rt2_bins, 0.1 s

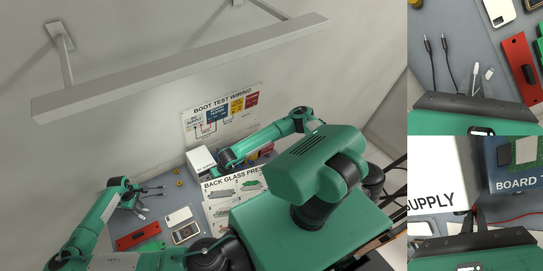R 473 19 48, 10 18 -98, 2 -98 -17, 9. L 528 410 39, -12 -17 -98, -81 58 0, 23. Base. Camera -43 288 1108, 59 -24 -77, -43 -90 -5

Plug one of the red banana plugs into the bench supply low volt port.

0 130 128 128 128 128 128 254 128 128 128 128 128 128 201 128 128 128
